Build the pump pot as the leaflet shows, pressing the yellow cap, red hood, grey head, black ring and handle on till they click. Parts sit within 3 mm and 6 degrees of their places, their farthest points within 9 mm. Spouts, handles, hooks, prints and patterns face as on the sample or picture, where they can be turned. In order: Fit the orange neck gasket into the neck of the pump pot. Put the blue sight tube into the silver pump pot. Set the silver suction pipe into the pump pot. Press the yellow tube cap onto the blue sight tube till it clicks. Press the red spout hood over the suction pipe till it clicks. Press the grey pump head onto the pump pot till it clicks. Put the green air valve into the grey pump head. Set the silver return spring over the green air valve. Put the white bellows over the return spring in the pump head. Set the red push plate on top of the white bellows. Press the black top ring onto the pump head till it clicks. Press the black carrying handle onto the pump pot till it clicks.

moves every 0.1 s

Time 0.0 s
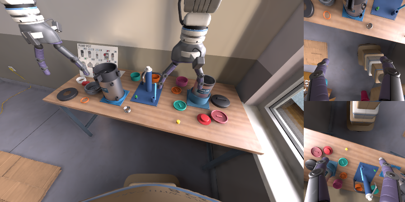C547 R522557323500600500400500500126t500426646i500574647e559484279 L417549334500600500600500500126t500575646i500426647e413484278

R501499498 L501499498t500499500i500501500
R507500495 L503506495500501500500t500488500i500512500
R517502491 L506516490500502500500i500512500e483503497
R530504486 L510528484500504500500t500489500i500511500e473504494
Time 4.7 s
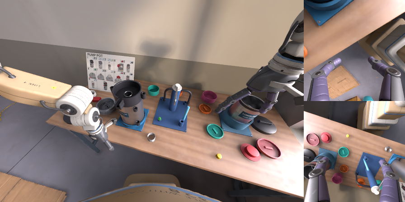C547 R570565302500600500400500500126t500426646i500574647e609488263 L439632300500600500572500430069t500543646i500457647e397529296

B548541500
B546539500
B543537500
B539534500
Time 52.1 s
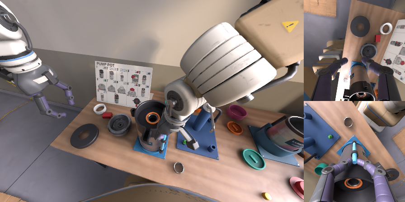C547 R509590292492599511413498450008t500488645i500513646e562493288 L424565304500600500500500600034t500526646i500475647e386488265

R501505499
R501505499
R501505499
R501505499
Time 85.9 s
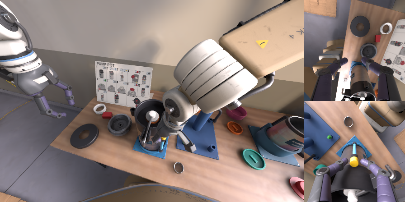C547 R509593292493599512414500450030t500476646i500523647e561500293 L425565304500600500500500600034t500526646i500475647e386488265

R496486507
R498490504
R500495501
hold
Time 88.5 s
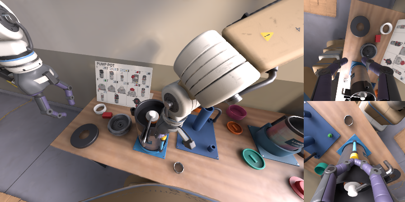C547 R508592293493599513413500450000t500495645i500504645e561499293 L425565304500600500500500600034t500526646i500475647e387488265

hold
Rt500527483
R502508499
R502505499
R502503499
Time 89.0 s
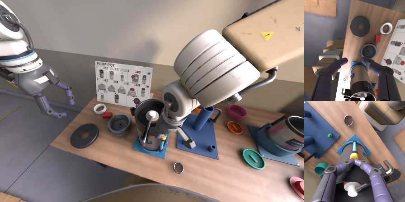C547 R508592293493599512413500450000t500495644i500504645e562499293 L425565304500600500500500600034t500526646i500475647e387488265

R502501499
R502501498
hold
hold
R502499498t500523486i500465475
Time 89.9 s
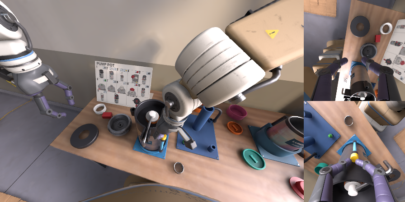C547 R509591293493599512414500450016t500481645i500514645e562499292 L425565304500600500500500600034t500526646i500475647e386488265

hold
hold
hold
R501503499
R501508499
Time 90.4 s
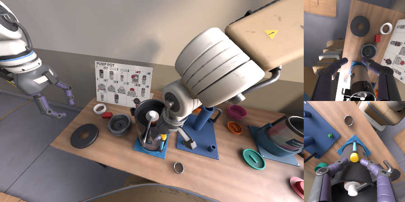C547 R509591293493599512414500450030t500476646i500523646e562499292 L425565304500600500500500600034t500526646i500475647e387488265

R501509499
R501507499
hold
R501501498
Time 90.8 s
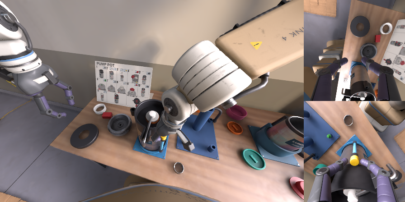C547 R509595293493599512414500450030t500476646i500523646e561501293 L425565304500600500500500600034t500526646i500475647e387488264

hold
hold
Rt500505500i500496500
hold
Rt500505500i500496500
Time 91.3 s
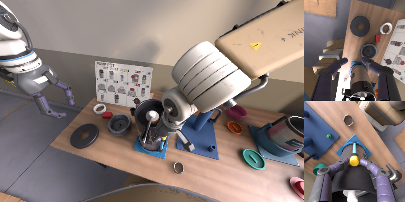C547 R509595293493599512414500450024t500480646i500521646e561502294 L425565304500600500500500600034t500526646i500475647e387488265

Rt500504500i500496500
Rt500501500i500498500
Rt500504498i500494498
Rt500507497i500489496
Rt500508497i500488496
Rt500509497i500488496
Ri500488496
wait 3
R501498499
R501497499
hold
hold
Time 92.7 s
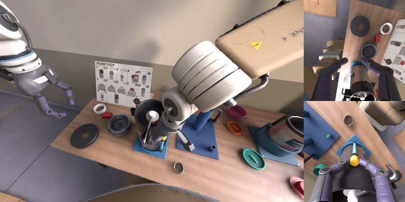C547 R508595293493599512414500450021t500481646i500519647e561501293 L425565304500600500500500600034t500526646i500475647e386488265

hold
Rt500504499i500494498
Rt500499500i500499500
Rt500498500i500502500
Rt500497500i500504500
hold
Rt500498500i500502500
hold
Rt500499500
Rt500499500
hold
R501498499
hold
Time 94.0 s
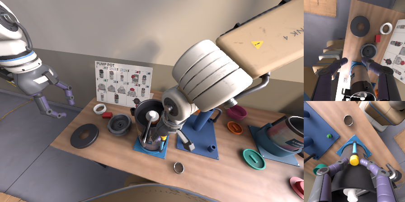C547 R509594293493599512414500450028t500477646i500522647e561501293 L425565304500600500500500600034t500526646i500475647e387488265

hold
hold
R503490494 L500506505t500511500i500488500
R508480491 L499515513t500521500i500478500
R518472494499500500500e524481489 L499524520
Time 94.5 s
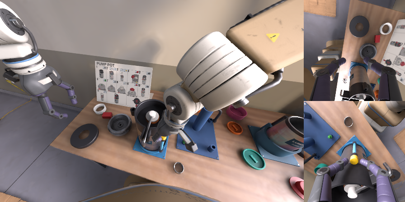C547 R510591291493599512414500450028t500477646i500522647e563499292 L424569307500600500500500600053t500536647i500466647e387489267

R529469501498500499500 L499530525
R539469508497500499500 L498536530
R545473514496500498500 L497539532
R548477516496500498500 L497540533
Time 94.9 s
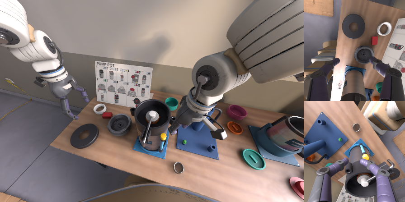C547 R524579294494599509414499450028t500477646i500522647e580493287 L423583318500600499500501600076t500547646i500454647e390497278

R551479515497500497500 L497541533e509531529
R553483512497500497500e540494477 L497541532502500500500e509536528
R554486510497500497500e535492473 L496541531e510537526
R554487508497500498500e530490470 L496541531e514538525
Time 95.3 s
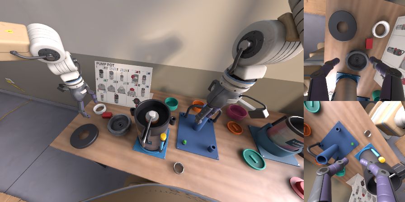C547 R545572300497600504414499450028t500477646i500522647e598491277 L421600332500600499500501600076t500547646i500454647e394510289

R552486507497500498500e525494473 L497541531e517538523
R548486506498500498500e521498479 L498542531e521541522
R540488505498500498500e513497484 L498540529e524540519
R530490503e505493486 L498537525
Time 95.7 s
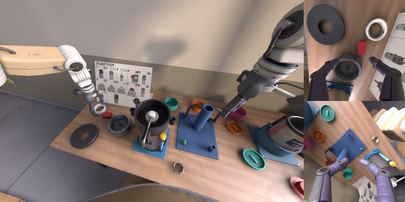C547 R564567303498600501414498449028t500477646i500522647e607489267 L419618345500600499500501600076t500547646i500454647e401525298

R521492501 L499534519
R510495500500501498500 L500525511e517529507
L500518504e510521505
R500499499500500499500 L499509501
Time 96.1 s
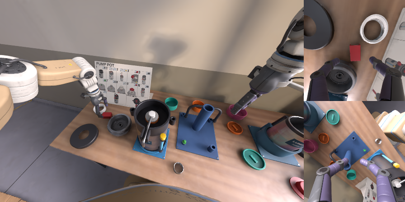C547 R570565303499600500413499450028t500477646i500522647e608488264 L419629350500600500500500600076t500547646i500454647e408536301

hold
L500499498
hold
R499499499
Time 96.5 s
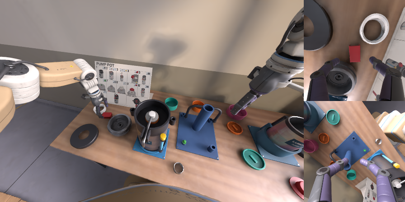C547 R570565303499600500413499450028t500477646i500522647e609488264 L419630351500600500500500600076t500547646i500454647e408537301

hold
hold
R499499498
R498499498
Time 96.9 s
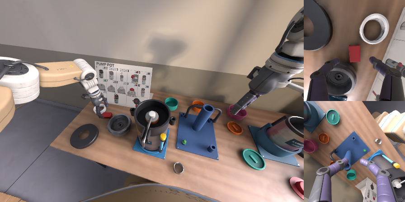C547 R570566303499600500413499450028t500477646i500522647e608488264 L419630351500600500500500600076t500547646i500454647e408537301

hold
hold
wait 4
L500506498t500488500i500511500
L500514498
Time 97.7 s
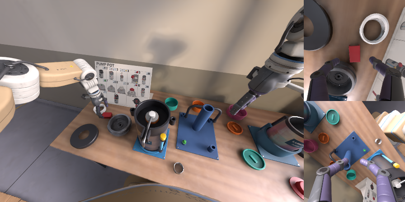C547 R569566303499600500413499450028t500477646i500522647e608488264 L419631351500600500500500600073t500545646i500455647e408538301

L499520498t500489500i500512500
L499521498t500488500i500512500
L500517499t500488500i500512500
L500512498t500487500i500513500
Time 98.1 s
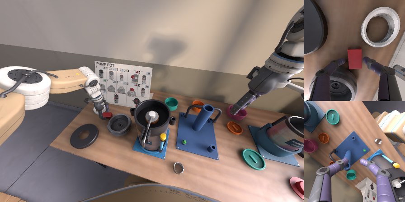C547 R569566303499600500413499450028t500477646i500522647e608488264 L419640351500600500500500600041t500528646i500471647e411544302

L500505498t500496499i500505499
Lt500487495i500520493
Lt500476490i500535484
Lt500469485i500543476
